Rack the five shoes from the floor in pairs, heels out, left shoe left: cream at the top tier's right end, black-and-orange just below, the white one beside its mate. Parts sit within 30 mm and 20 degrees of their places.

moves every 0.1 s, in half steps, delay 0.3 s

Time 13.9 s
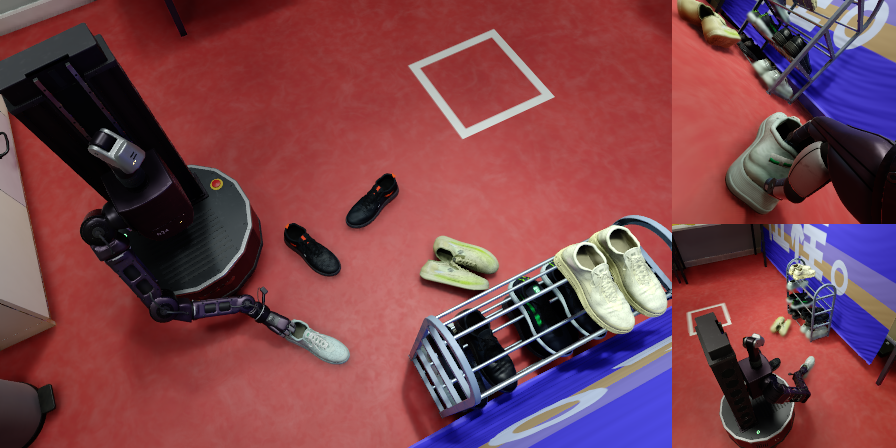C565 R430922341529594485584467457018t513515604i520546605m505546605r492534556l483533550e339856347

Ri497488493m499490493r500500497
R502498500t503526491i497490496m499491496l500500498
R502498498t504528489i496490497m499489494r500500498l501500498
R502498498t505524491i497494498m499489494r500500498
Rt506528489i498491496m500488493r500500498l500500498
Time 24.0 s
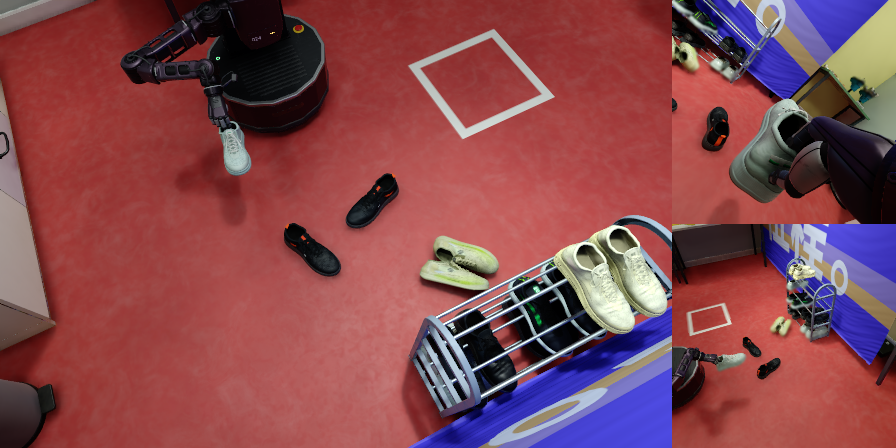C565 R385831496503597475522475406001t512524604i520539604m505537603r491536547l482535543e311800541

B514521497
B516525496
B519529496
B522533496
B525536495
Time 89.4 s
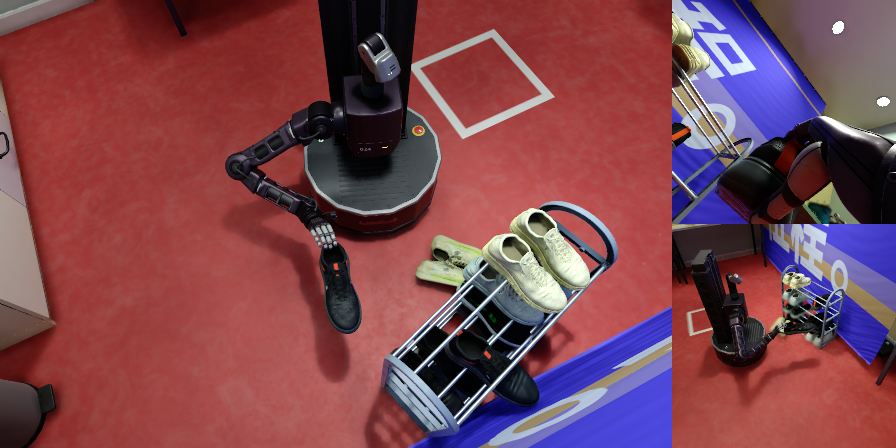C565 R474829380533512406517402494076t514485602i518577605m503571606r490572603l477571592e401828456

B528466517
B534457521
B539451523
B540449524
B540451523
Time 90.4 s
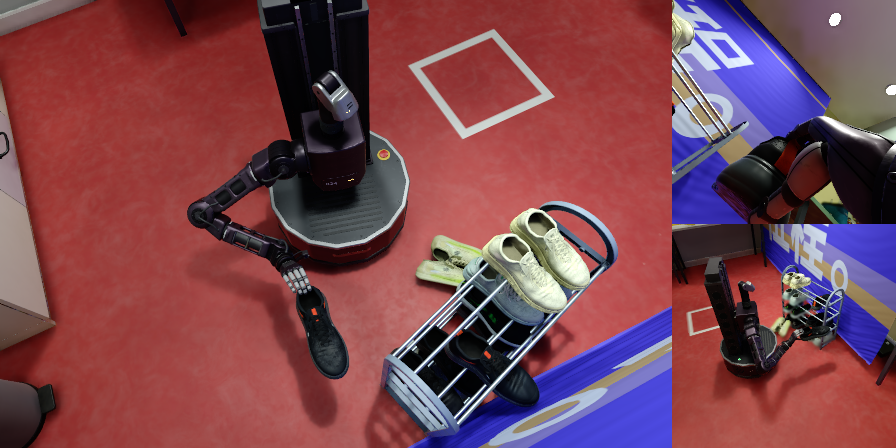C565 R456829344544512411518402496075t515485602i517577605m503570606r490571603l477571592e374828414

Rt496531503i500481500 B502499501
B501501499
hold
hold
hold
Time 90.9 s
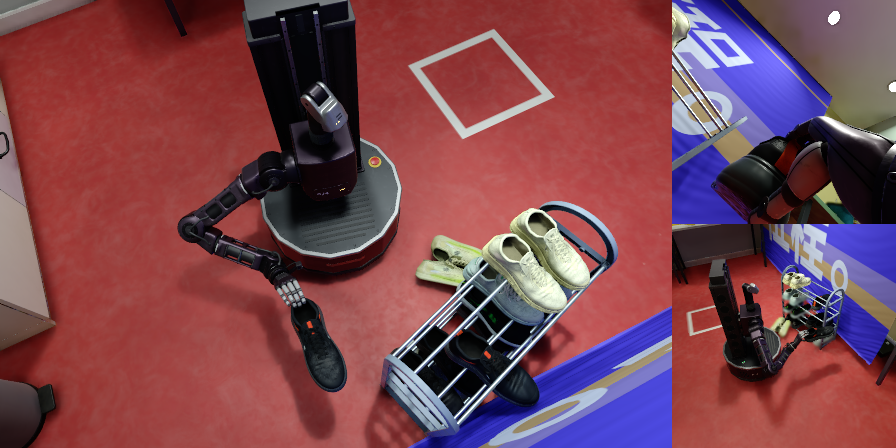C565 R453829337546512412519402497075t515485602i517577605m503570606r490571603l477571592e368828402

R514496517498494500500
R527496536498488500500
R547494556498480500500
R564494565498474500500
R574494562496472502500
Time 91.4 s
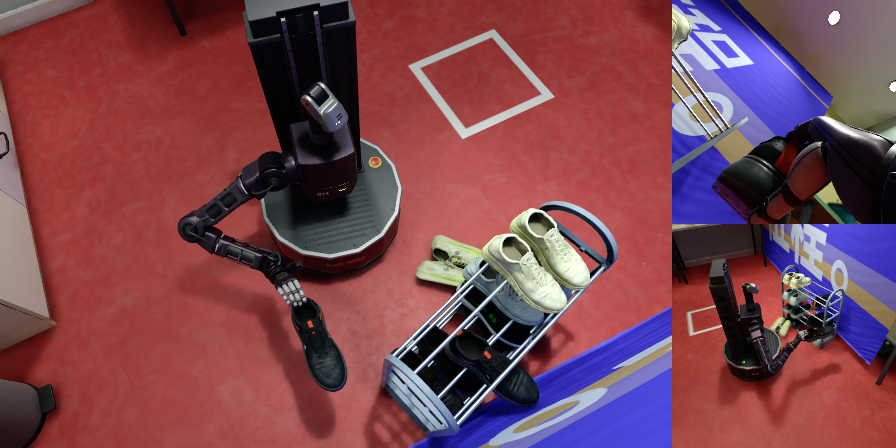C565 R454829339548512413519402497075t515485602i517577605m503570606r490571603l477571592e368828402

R579496553496472502500
R582496541496472502500
R581498533498474500500t495531503i500481500
R568500522498480500500
R549500514498486500500
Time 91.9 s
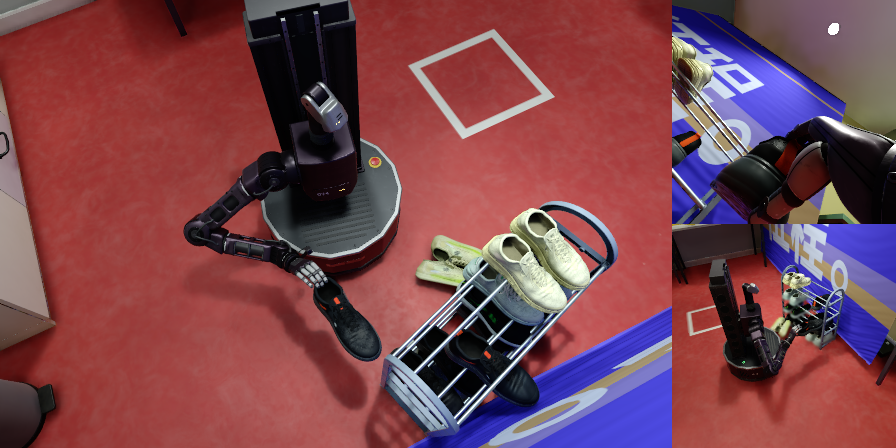C565 R470828352564513424521402501075t515485602i517577605m503570606r490571603l477571592e371833401

R529498505498492500500
R514498503
R506498501498498498500
hold
hold
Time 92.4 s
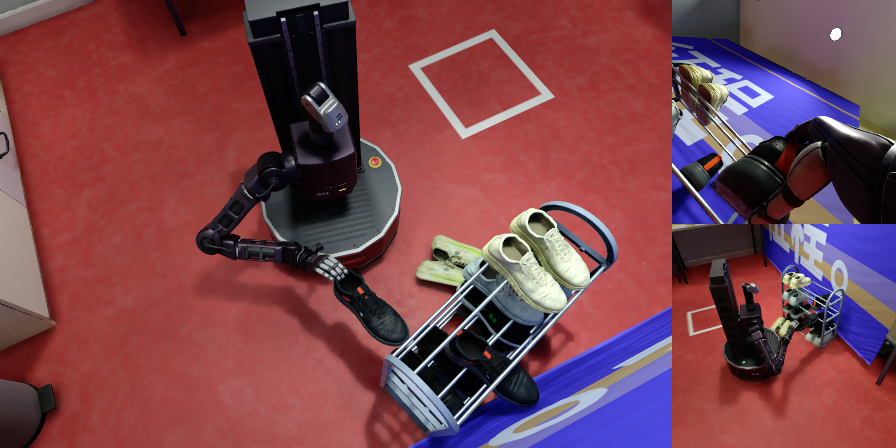C565 R482829356573514433522403503075t514485602i518577606m503570606r490572603l477571592e379841397

hold
R502496502
R504496498
R517496482
R533498461e533516469
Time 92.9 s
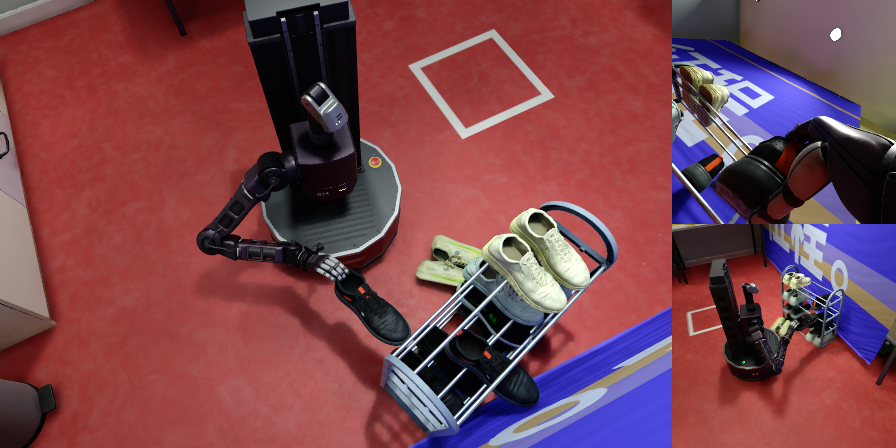C565 R483829357573514433522403503075t514485602i518576606m503570606r490572603l477571592e379842397

R551498441500502498500e552524455
R562498430
R565498424
R565498422498502498500
R565500422
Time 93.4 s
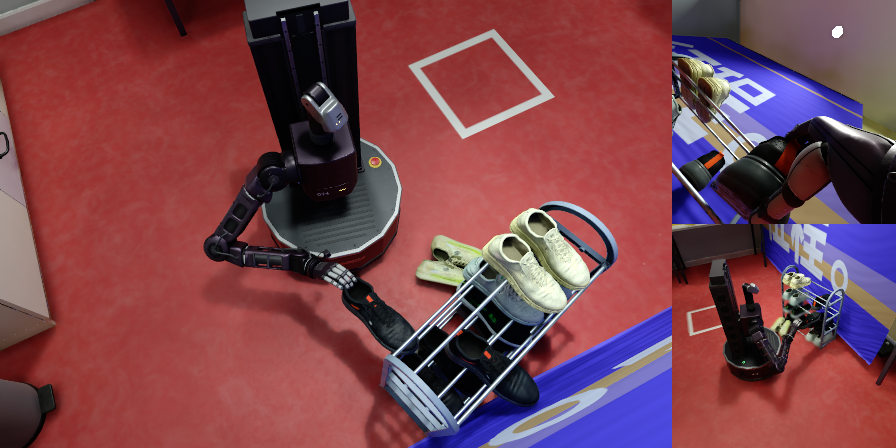C565 R489829349573515433522402503075t514485602i518576606m503570606r490572603l477571592e385844392

R564500426
R562500428
R560502428500502500500
R560502428
R556504433
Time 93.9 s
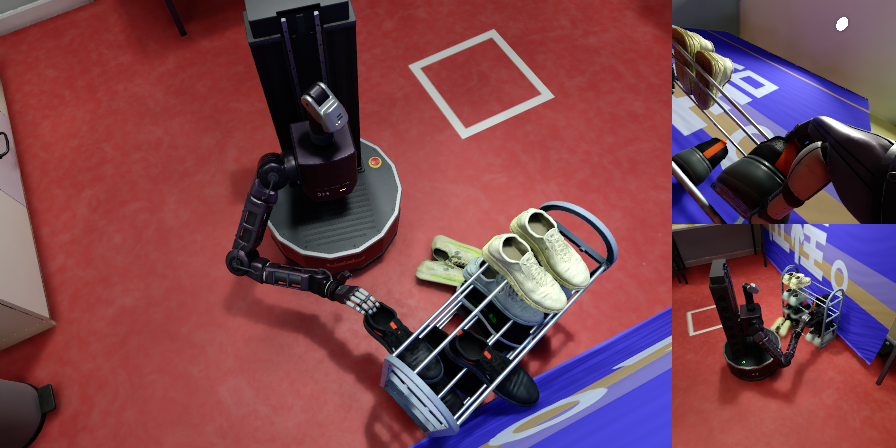C565 R505829330572514433522402502075t514485602i518576606m503570606r490572603l477571592e402849380

R545502446
R534500459
R522498476
R511496487
R504498496
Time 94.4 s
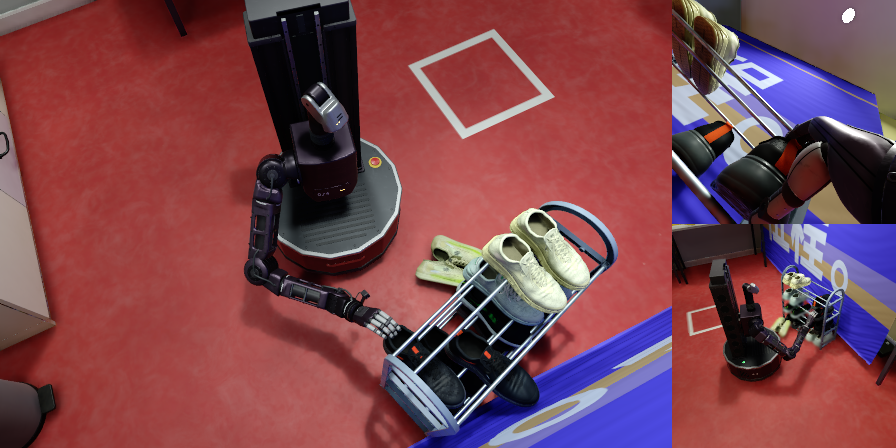C565 R517831315572516432522403501075t514485602i518576606m503570606r490572603l477571592e418846371

hold
hold
R500496502
hold
hold
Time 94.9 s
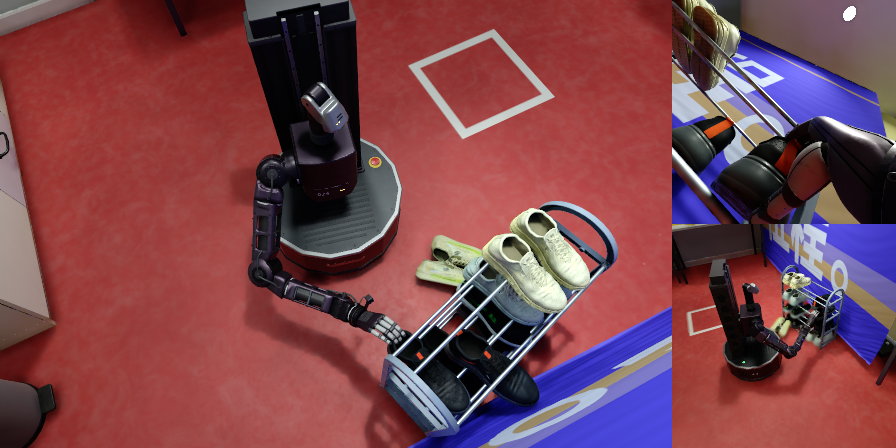C565 R519831312572516432522403501075t514485602i518576606m503570606r490572603l477571592e422845369

hold
R500496504
hold
hold
hold
R502496502
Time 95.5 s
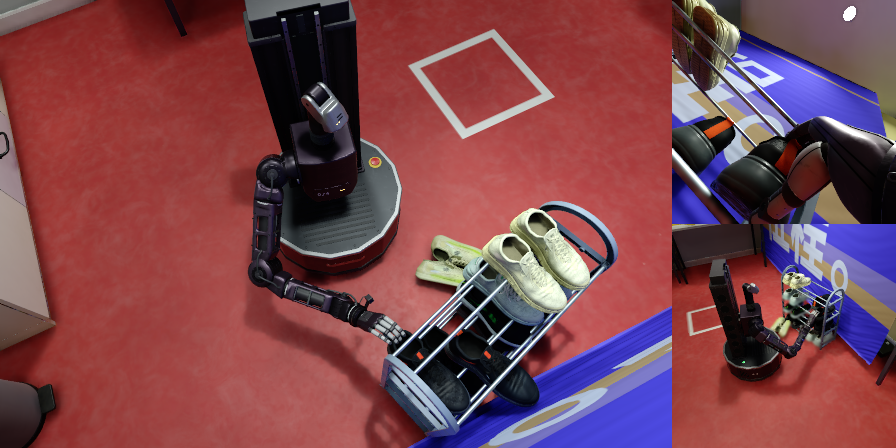C565 R519831312572516432523403501075t514485602i518576606m503570606r490572603l477571592e422845369

R504496500
R508496495498498500500
R509496493
R509498491t497531503r499495500
R509498491
R509498491498500500500
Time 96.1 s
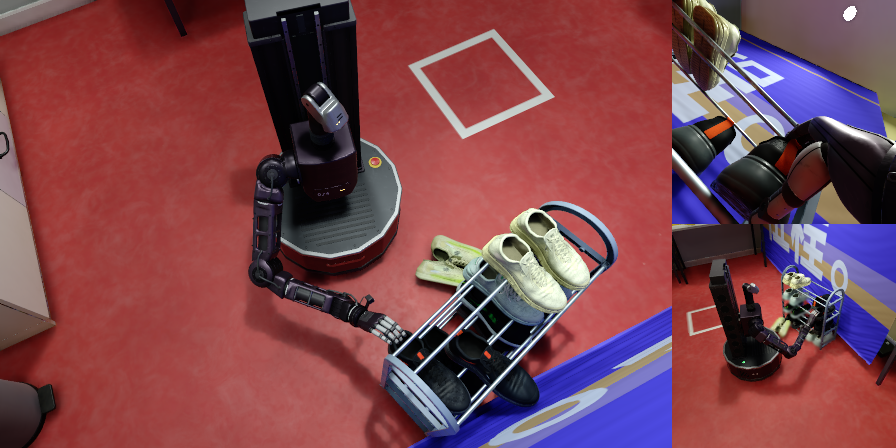C565 R520831312572516432523403501075t514485602i518576606m503570606r490572603l477571592e422845369

R509498493
R507498493500500500500
R507498491
R507500493500500500500
R508504495
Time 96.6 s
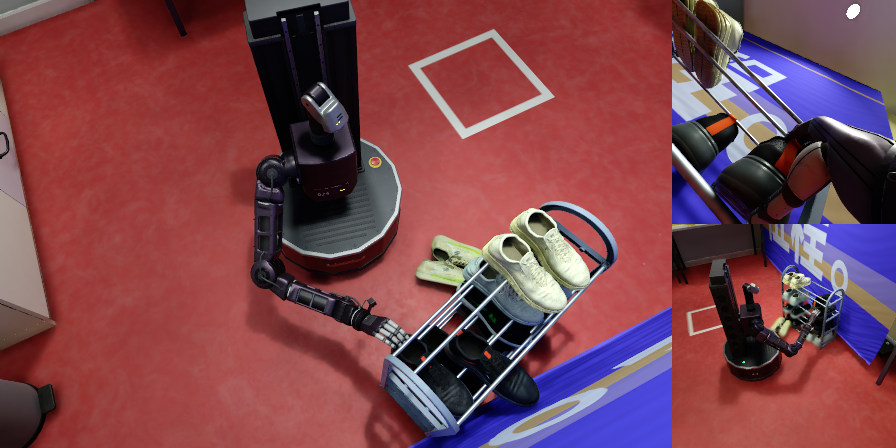C565 R522831310572517433524403501075t514485602i518576606m503570606r490572603l477571592e425843367

R506508497500500502500
R504506498
hold
R500498502498500498500
hold
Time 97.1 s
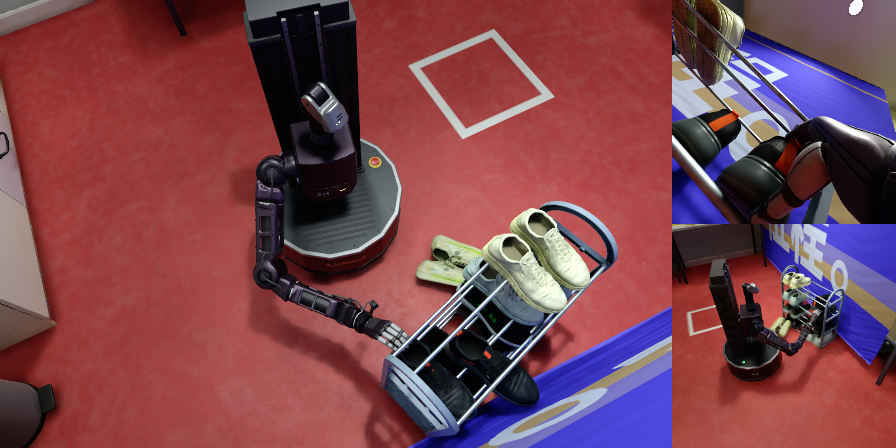C565 R524832308572519433525403500075t514486602i518577606m503570606r490571603l477571592e427842367

hold
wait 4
R502500502
R502502502500500502500t497524503i500485500m501493499r500497500
Rt499508502i500495501m500498500r500499500
Rt500499499i500501500m500501500r500501500l500501500
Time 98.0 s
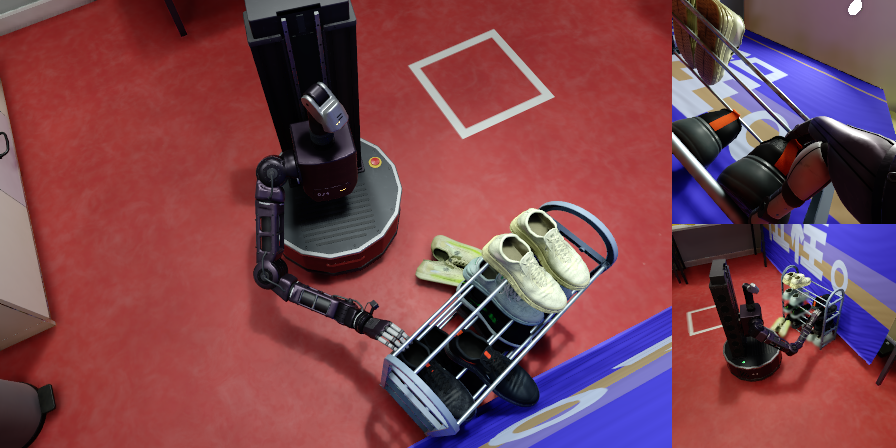C565 R524832308572518433524403500075t514486602i517577606m503570606r490571603l477571592e427842367

R500500500500500502500t499497498i500502500m500503500r500503500l500504500
Rt498495497i500503500m500504500r500506500
Rt497490493i500520493m500527495r500524495l500518492
R500498502t496484485i500531483m500536487r500536485l498529480
Rt497488488i500525485m500529487
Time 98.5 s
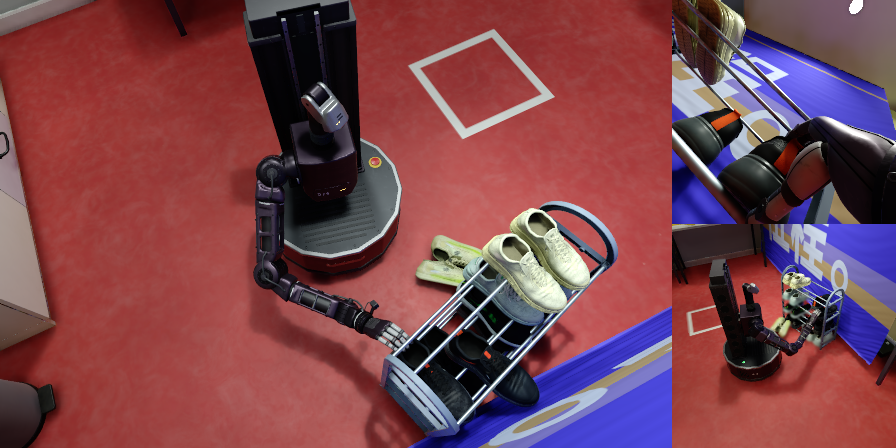C565 R524833308572519433525403499080t517483600i517580605m503572606r490572603l476573592e427843367

Rt499495494i500514489m501514491
Ri501504497m501507495r500506495l500505494
Rl500503496
Rm500503498
Ri500499500
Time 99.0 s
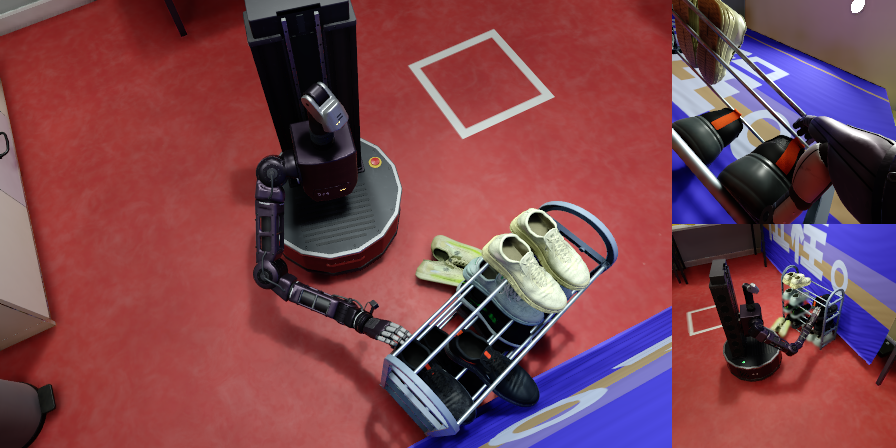C565 R524833308572520433526403499081t512469588i517609590m503607594r489609589l474603573e427843367

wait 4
R500500500
hold
hold
hold
R485498515
R469496531498500498500
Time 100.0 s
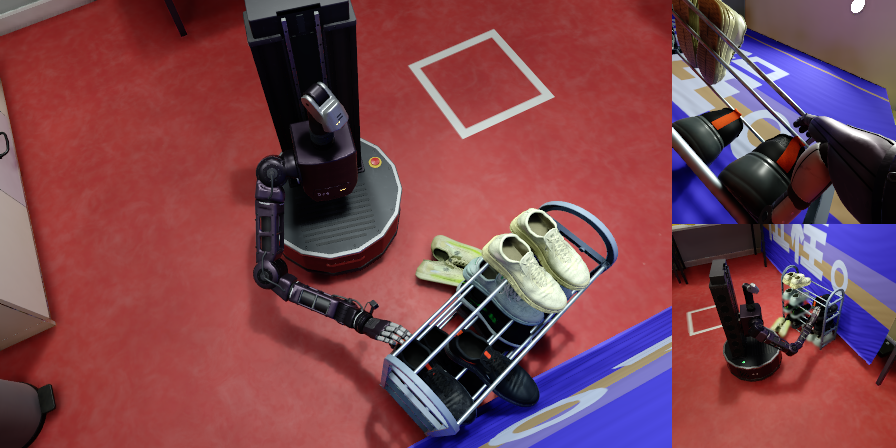C565 R524833308572520433526403499081t513469589i518610589m504611591r489611587l474605569e427842367

R456496544
R450496545
R438498550
R428496553500500498500t500503503i500494505m500493505r500494505l501496505
R420496549505502491500t500510509i500488509m500487509r500488509l502491510
R419496537511502483500t500511509m500487509r500489509
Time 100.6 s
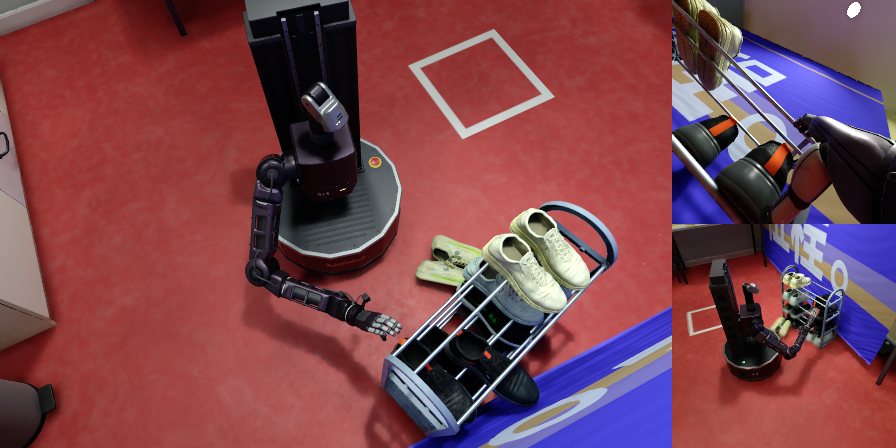C565 R516832314572519433525403500081t513469589i518610589m504611591r489611587l474605569e418846371

R429500518518504474500t500509507i500489508m500489508r500489508l501490509
R444500499521506468500t500506503i500497502m500495503r500496503l501496504
R451500488525506466500t500504502i500496502m500497502r500495503l500496503
R455500486525506466500t500505503i500497502r500498501
R455500488525506466500t500503501i500495502m500496501
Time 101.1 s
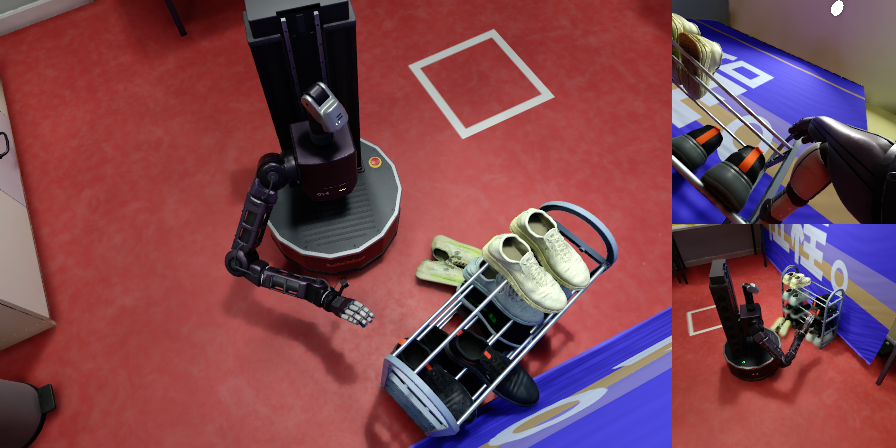C565 R498832324572516433516402494081t513479597i518598599m504598601r489599597l476596580e401848380

R453500488525508464500t500495497i500499501m500499500
R453500488527508463500t500501500
R453500486525508466500t500511503i500495502m500498501
R455500486525508466500t500502501i499500500m500501500
R455502486525508466500t500500501i500501500e489504515
